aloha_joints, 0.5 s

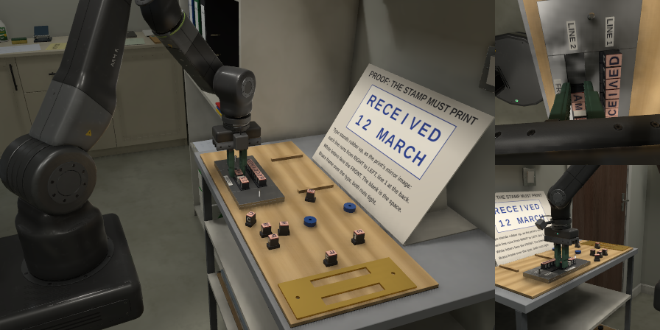R joints -29 39 99 0 41 -55, 473 154 43, 0 0 -100, 99 -10 0, 17. Torso joints 485. Base. Camera 108 -727 554, 36 81 -46, 91 -41 0
[-0.506, 0.686, 1.731, -0.001, 0.724, -0.961, 0.16, 0.485, 0.000, 0.000, 0.000]

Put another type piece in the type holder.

[-0.505, 0.688, 1.730, -0.001, 0.724, -0.961, 0.28, 0.485, 0.000, 0.000, 0.000]
